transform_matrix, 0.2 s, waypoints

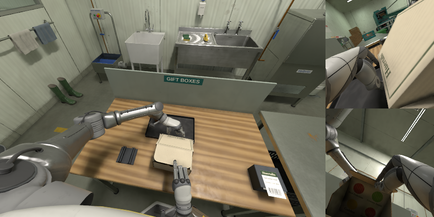R 343 12 200, 95 31 -5, 6 0 100, 0, tips 16 37 134, 19 50 134, 7 48 69, -11 45 61. L 551 26 71, -23 -34 -91, -7 94 -33, 35, tips 13 -15 134, 16 -86 136, 6 -47 81, -11 -43 71. Camera 131 19 779, 66 17 -73, 24 -97 0
right matrix: -0.308 0.056 0.950 0.343 0.951 0.003 0.308 0.012 0.015 0.998 -0.055 0.200; gripper: 0.000; thumb: 0.016 0.037 0.134; index: 0.019 0.050 0.134; middle: 0.007 0.048 0.069; ring: -0.011 0.045 0.061
left matrix: -0.970 -0.065 -0.234 0.551 0.019 0.940 -0.340 0.026 0.242 -0.334 -0.911 0.071; gripper: 0.035; thumb: 0.013 -0.015 0.134; index: 0.016 -0.086 0.136; middle: 0.006 -0.047 0.081; ring: -0.011 -0.043 0.071

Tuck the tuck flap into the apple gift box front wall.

right matrix: -0.308 -0.023 0.951 0.349 0.951 0.001 0.308 0.013 -0.008 1.000 0.021 0.189; thumb: 0.018 0.058 0.127; index: 0.023 0.030 0.124; middle: 0.007 0.048 0.068; ring: -0.011 0.047 0.060
left matrix: -0.970 -0.066 -0.235 0.551 0.019 0.940 -0.341 0.026 0.243 -0.335 -0.910 0.070; gripper: 0.022; thumb: 0.014 -0.025 0.133; index: 0.017 -0.076 0.135; middle: 0.007 -0.047 0.077; ring: -0.011 -0.043 0.068
